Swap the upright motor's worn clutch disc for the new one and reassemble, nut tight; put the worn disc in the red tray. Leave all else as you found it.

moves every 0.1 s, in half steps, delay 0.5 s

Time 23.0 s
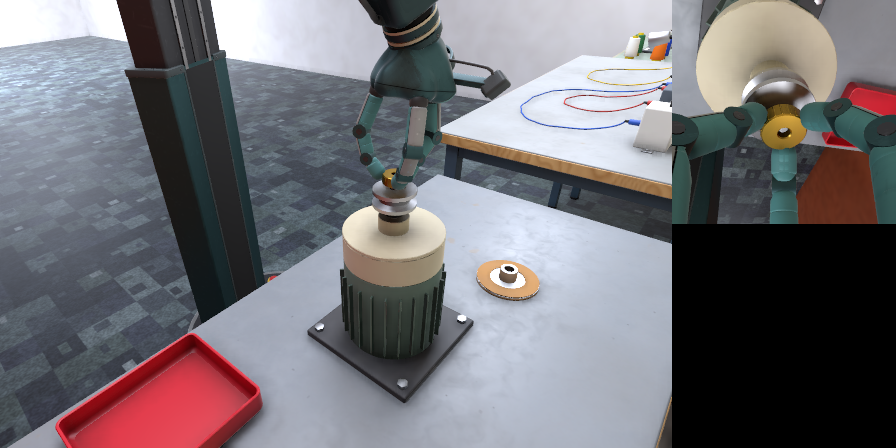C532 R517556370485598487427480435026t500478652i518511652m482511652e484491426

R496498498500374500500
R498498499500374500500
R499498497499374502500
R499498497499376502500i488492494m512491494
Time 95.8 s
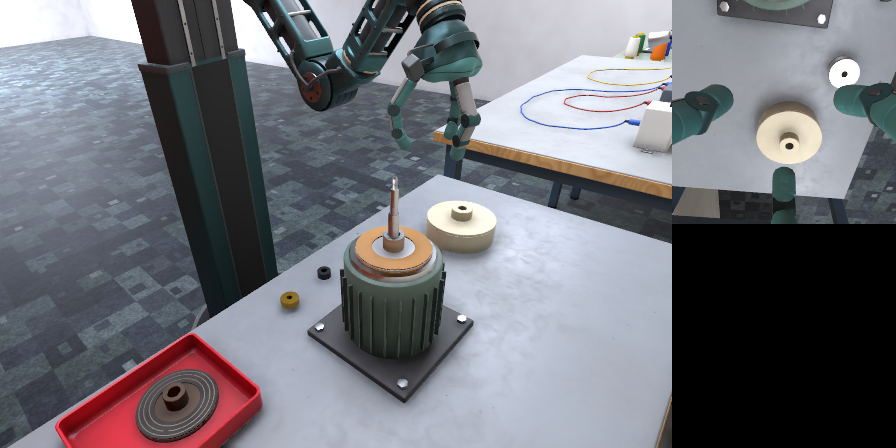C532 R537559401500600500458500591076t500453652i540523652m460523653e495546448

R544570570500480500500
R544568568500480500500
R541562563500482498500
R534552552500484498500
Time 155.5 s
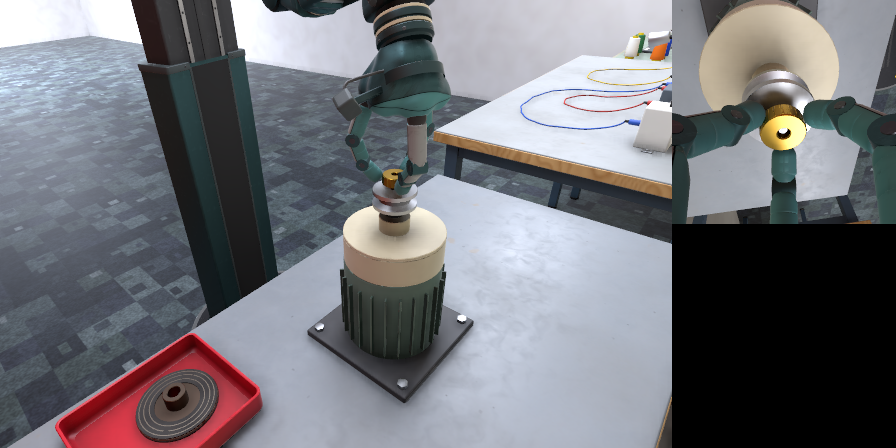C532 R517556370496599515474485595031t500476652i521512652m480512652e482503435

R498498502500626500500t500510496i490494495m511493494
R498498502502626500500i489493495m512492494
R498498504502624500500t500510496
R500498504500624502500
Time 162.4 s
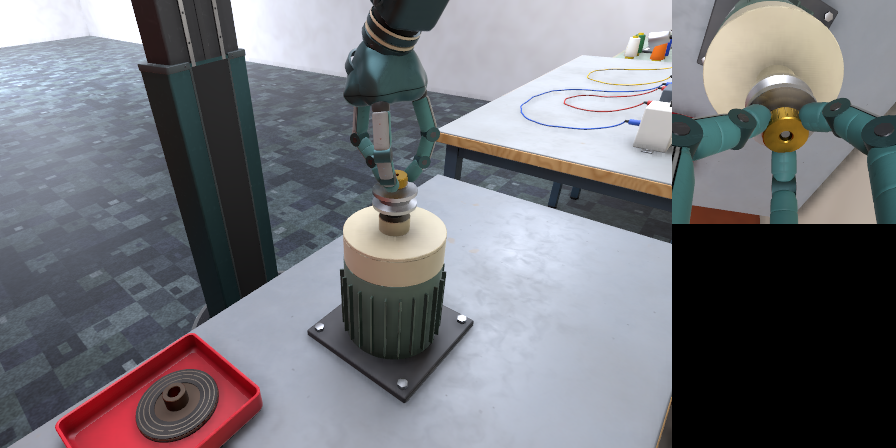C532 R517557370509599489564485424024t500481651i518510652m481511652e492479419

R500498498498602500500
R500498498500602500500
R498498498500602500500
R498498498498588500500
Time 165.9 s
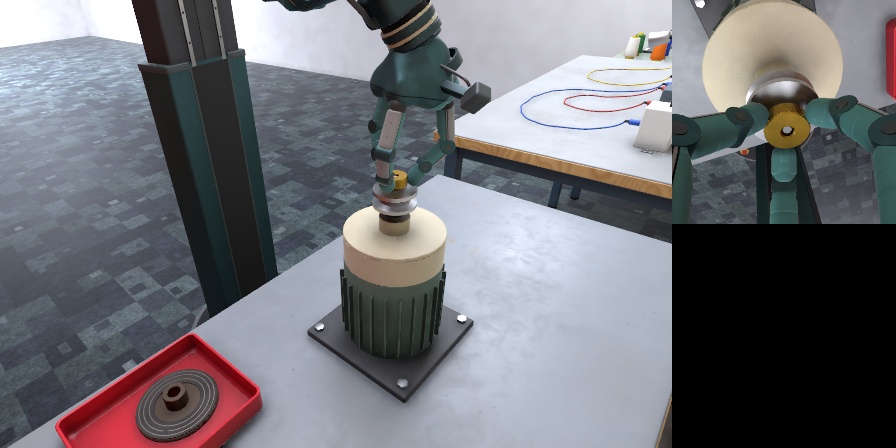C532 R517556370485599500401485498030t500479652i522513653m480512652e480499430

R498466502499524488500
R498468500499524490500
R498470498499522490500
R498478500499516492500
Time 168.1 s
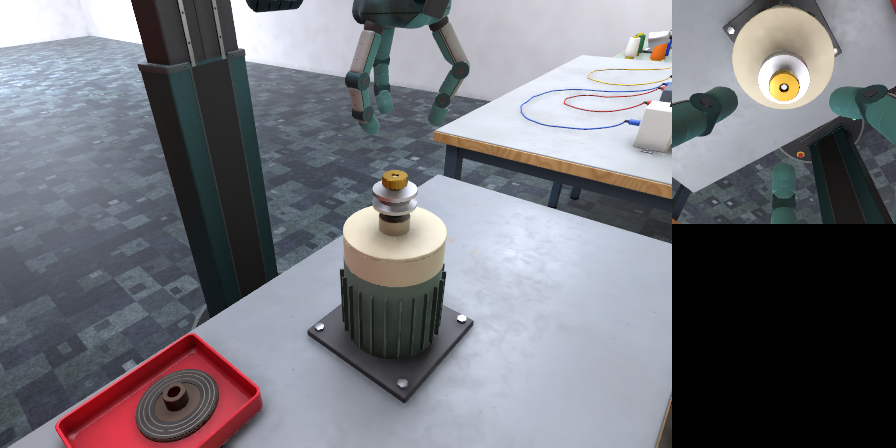C532 R517537370500600500404500529070t500456652i537522653m463521653e476503432

hold
hold
hold
hold
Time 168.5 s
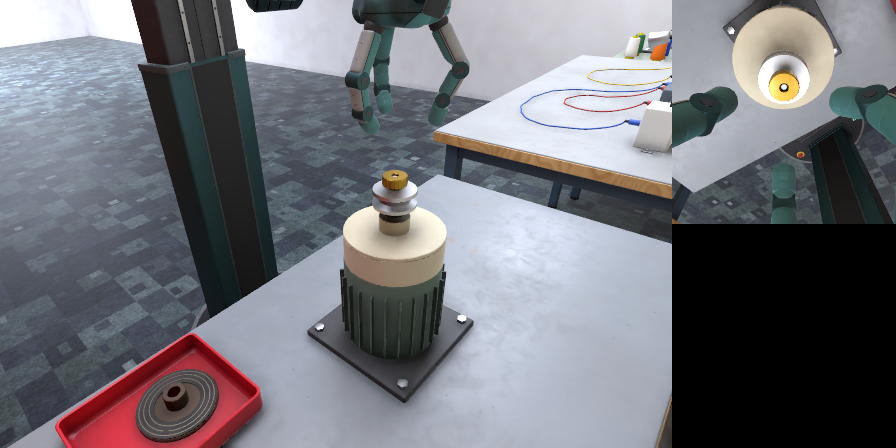C532 R517537370500600500404500529070t500456652i537522653m463521653e476503432

done
